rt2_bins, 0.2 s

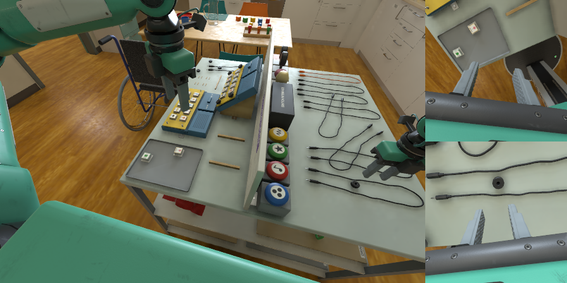R 508 -385 111, -1 1 -100, 8 -100 -1, 38. L 446 193 317, 0 0 -100, -58 -82 0, 54. Base. Camera 130 19 570, 63 17 -76, 26 -97 0

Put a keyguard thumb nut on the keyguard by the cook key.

0 137 126 101 126 127 110 168 128 128 128 128 128 128 130 128 128 128
